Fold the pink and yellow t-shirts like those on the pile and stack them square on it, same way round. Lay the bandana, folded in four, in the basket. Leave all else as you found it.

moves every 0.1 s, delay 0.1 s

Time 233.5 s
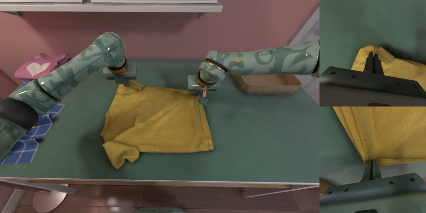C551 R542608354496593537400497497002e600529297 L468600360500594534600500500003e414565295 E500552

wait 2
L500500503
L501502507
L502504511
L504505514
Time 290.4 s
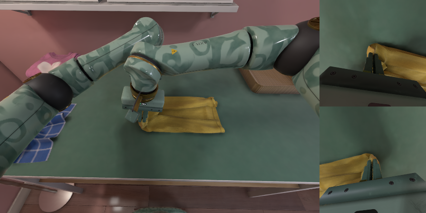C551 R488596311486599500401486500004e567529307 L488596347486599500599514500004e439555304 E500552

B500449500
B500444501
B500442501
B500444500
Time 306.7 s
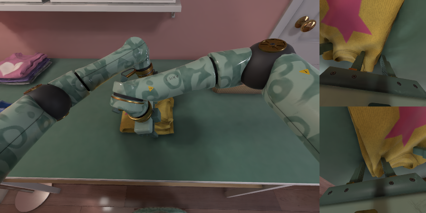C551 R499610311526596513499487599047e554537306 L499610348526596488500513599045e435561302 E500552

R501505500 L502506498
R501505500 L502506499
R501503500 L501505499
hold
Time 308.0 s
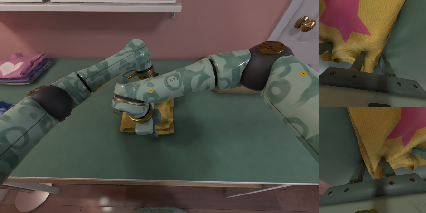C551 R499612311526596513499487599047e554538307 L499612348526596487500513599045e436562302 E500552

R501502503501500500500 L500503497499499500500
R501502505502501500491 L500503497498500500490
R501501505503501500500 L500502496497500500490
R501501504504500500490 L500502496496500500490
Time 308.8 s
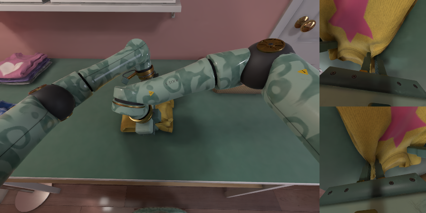C551 R500612315526593524500476597013e554537307 L500611345526594477500524597013e438561303 E500552

R501501503504500500494 L500502496496500500494
R500501502
hold
R500502501 L500503499
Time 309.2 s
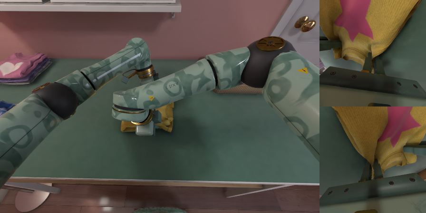C551 R500611316526592528500471596008e553536307 L499611344527592472500529596008e439561303 E500552

L500504498
hold
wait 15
R500497500 L499498499
R499491500499500500500 L499492499500500501500
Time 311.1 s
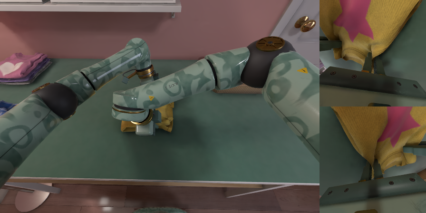C551 R500611316526592528500471596008e553536306 L499611344526592472500529596008e439561303 E500552

R498483500 L498484500
R497478499499500500500 L497477500
R495475498499500500500 L495474500500499499500
R494475499499499499500 L494475501500498498500
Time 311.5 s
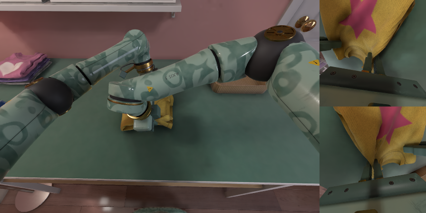C551 R498602315526593527500472596008e553530306 L498602344526593473499528596008e436556304 E500552

R493476500500499498500 L492475501500498498500
R492476500500499497500 L491476500500498498500
R492476499 L490476500
R492477499500499498500 L490477500500499498500
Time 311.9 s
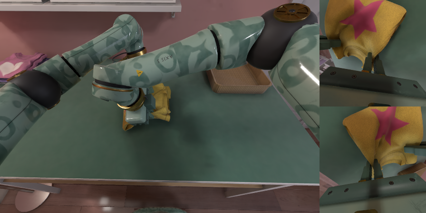C551 R495592316529592527497472596008e549522304 L494592344529592474497528596008e431551304 E500552

R494481500 L493481501
R495487500 L494487500500499499500
R498493499 L497493500
R499498499
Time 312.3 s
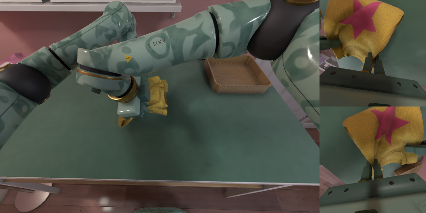C551 R493586316530592527496473596008e547518303 L492586345532591475496528596008e428548304 E500552

hold
hold
hold
hold
R501495500500497499500 L497495500500496500500
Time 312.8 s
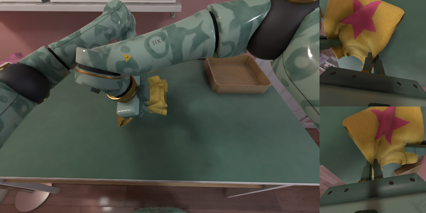C551 R493586316530592527497473596008e547518303 L492586345531591475496528596008e428548304 E500552

R502491501500493499500 L494491501500492499500
R502487503501488498500 L490486502500488498500
R503484504501485498500e509490499 L487483503501485498500
R503483506500484498500 L487483504501483498500
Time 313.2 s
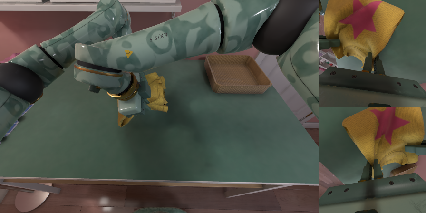C551 R494581317527591533481472594008e549514302 L488581346537591481481528594008e421547303 E500552

R504485508500484498500 L487485504501483498500
R504487509501484498500 L487487505500483498500
R504489510501484498500 L488488505500483497500
R505490511501485498500 L489489506501483498500
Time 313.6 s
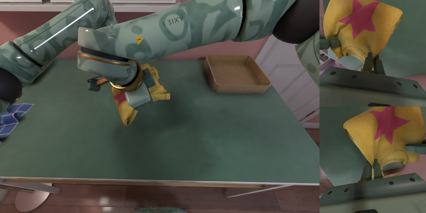C551 R495576321521590539458472586008e554510302 L482575348544590492458528586008e412545300 E500552

R505491513501485498500 L490491506502483498500
R505491516502484498500 L491492507502483498500
R505492518502484498500 L490493507501483498500
R505493520502484498500 L490493508501483498500
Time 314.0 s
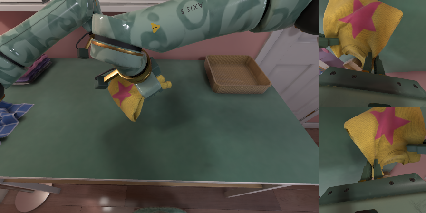C551 R497573327515588544441472575008e560507301 L479572351546589504441527576008e406544297 E500552

R505494520501484498500 L491494508502483499500
R504494520501484498500 L493495507502483499500
R504495520502484498500 L494495506502483498500
R504496520503484499500 L494496506503483498500
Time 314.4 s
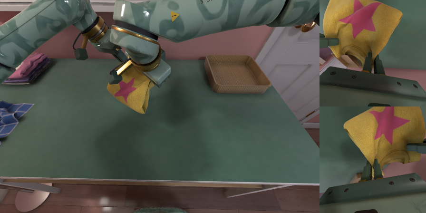C551 R499570336506587548424473559008e567507301 L475570354545587518424528559008e401544294 E500552

R503497520503485499500 L494497506503483499500
R503497521503485499500 L494497506503483499500
R502497521503485499500 L495497506503483499500
R502497521503484499500 L496497506503483499500
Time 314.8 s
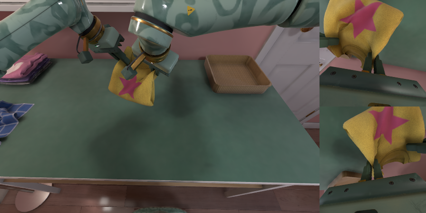C551 R500569345496585552412472539008e573509302 L473569357541585532412527539008e398543293 E500552

R502498520503485499500 L496497505503483499500
R502498517502488499500 L497498504502486499500
R501498512502491499500 L498499502502490499500
R500499506
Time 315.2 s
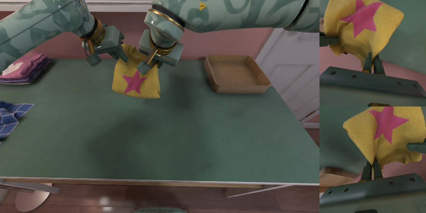C551 R501569353487584553406473519008e576512302 L471568359533584544406528519008e397542292 E500552

hold
L500500500
hold
hold
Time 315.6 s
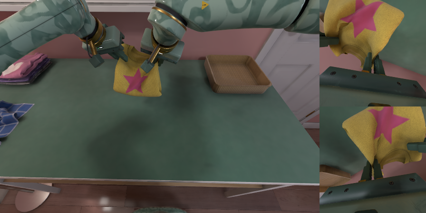C551 R501569355486583554405473517008e577512302 L471568360533583545405528517008e398542292 E500552

hold
L500499499500499500500
R500499499500499500500
hold
hold
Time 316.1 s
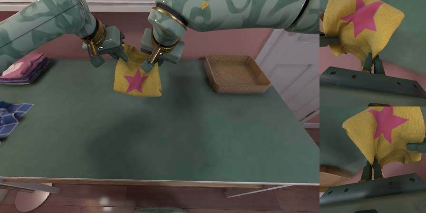C551 R501569354485583553405473516008e577512302 L471568360532583545405528517008e398542292 E500552

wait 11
Le503507502
Le508521503
Le513531504
Le516533503
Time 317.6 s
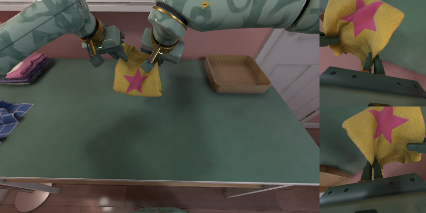C551 R501568354485583553405473516008e577512302 L471568359533583545405528517008e400549293 E500552

Le520533503
L500499500500500501500e524533503
Le527532503
Le530531502
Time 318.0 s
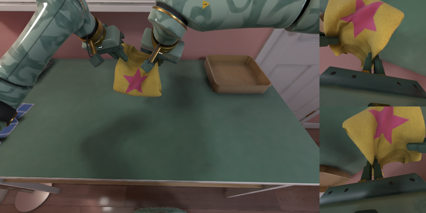C551 R501568354485583553405473516008e577512302 L471568359533583545406528517008e410564294 E500552

Le533528501
Le536526500
L500500499e538522499
Le526513499
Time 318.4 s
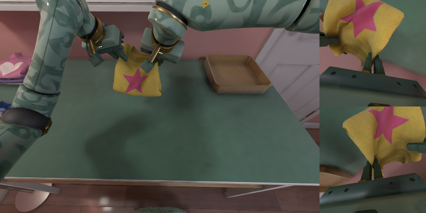C551 R501568354485583553405473516008e577512302 L471568359533583545406528517008e425575294 E500552

hold
L500499500500499501500
hold
L500499499
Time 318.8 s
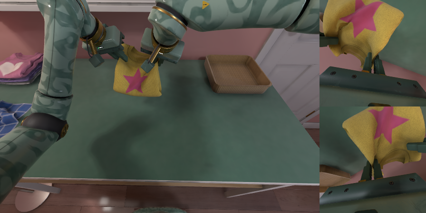C551 R501569354485583553405473516008e577512302 L471568360532583545405527517008e428576294 E500552

hold
hold
hold
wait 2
B500502500
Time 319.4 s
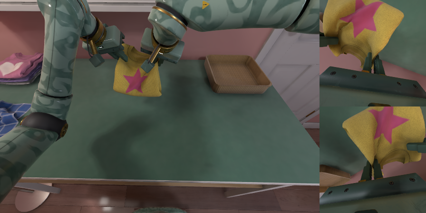C551 R501569354485583553405473516008e577512302 L471568359532584545405527517008e427576294 E500552

B501507501
B503514503
B504522505
B505530506
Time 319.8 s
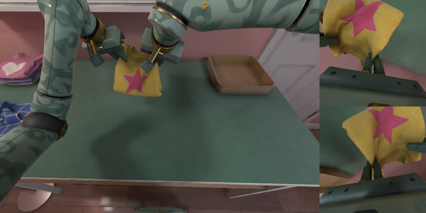C551 R500569354485583553405472516008e576512302 L471568359532584545405527517008e427576294 E500552

B506537507
B507544509
B508550510
B509555511
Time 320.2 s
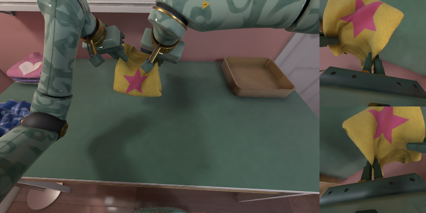C551 R500568354485583553405472516008e576512302 L471568359532584545405527517008e427576294 E500552

B509560512
B510565512
B511567513
B511569514
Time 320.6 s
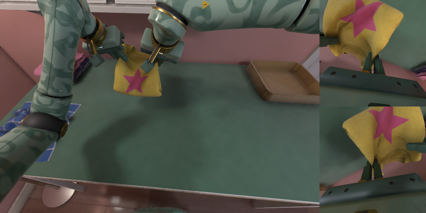C551 R501568354485583553405472516008e577512302 L471568359532584545405527517008e427576294 E500552

B511571514
L500499499 B511572514
B511571514
B510569513
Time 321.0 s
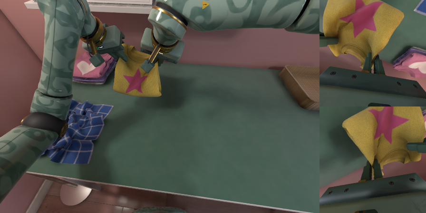C551 R501569354485583553405473516008e577512302 L471568360532583545405527517008e428576294 E500552

B510566513
B510563513
B510560512
B509556511
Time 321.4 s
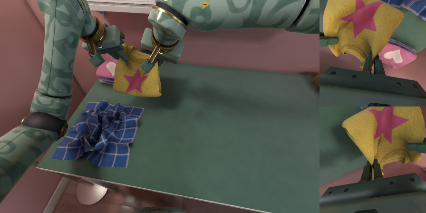C551 R501569354485583553405473516008e577512302 L471568360532583545405527517008e428576294 E500552

B508550510
B507543508
B506537507
B505530506
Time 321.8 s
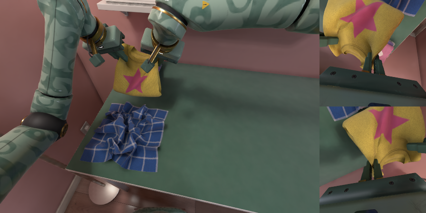C551 R501569354485583553405473516008e577512302 L471568360532583545405527517008e428576294 E500552

B504523505
B502515503
B501507501
hold
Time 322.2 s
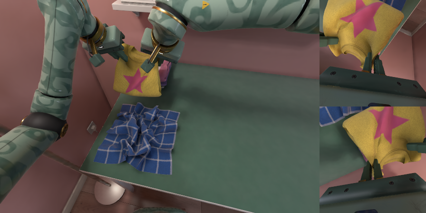C551 R501569354485583553405473516008e577512302 L471568360532583545405528517008e428576294 E500552

hold
hold
hold
hold
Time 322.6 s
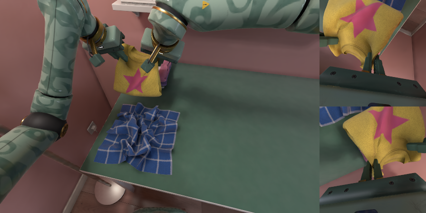C551 R501568354485583553405473516008e577512302 L471568360532584545405527517008e427576294 E500552

hold
hold
hold
hold
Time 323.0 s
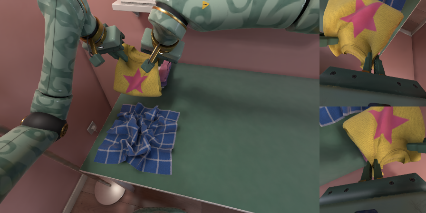C551 R501569354485583553405473516008e577512302 L471568360532584545405527517008e427576294 E500552

hold
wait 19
R501499505501500500500 L501499505501500500500
R503499511503501499500 L503499512503499499500
R505499519505502499500 L504499519505499499500
